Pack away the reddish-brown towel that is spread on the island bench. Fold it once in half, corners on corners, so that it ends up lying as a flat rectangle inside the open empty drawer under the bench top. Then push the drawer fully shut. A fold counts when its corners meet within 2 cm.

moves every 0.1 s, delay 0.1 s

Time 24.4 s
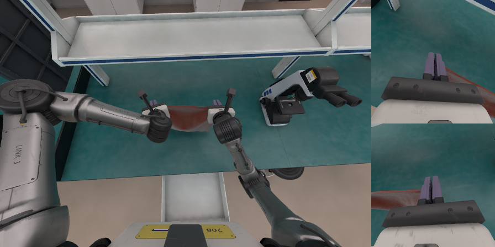C568 R534622321498551586600499503003e574654237 L465622321471552581594500534003e400572292 E500569

B501469515
B501476512
B501483509
B500490506
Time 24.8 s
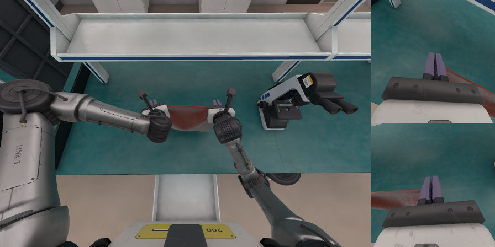C568 R534622321498551586600499503003e575654237 L465622321471552581594500534003e401572291 E500569

hold
R499500499
hold
hold
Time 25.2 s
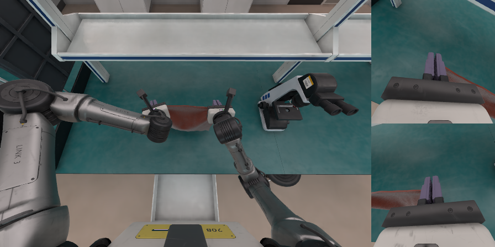C568 R533622321498551586600499503003e576654238 L465622321471552581594500534003e401572291 E500569

hold
hold
hold
hold
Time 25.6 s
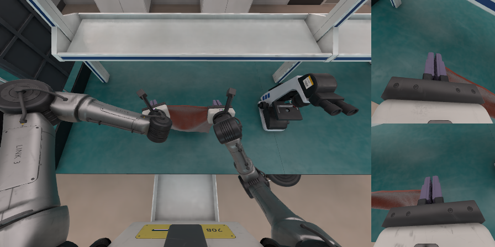C568 R533622321498551586600499503003e576654238 L465622321471552581594500534003e401572291 E500569

hold
hold
hold
hold
